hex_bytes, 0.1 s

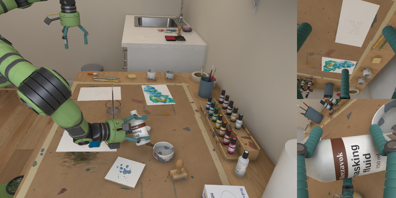R 5 532 694, 88 21 42, 37 26 -89, 74. L -335 329 1044, 0 100 0, -75 0 67, 102. Camera 622, 2 50 87, 100 -4 0

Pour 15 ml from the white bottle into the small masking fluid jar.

7D97E47E788F78C75D49D800800800800800800000
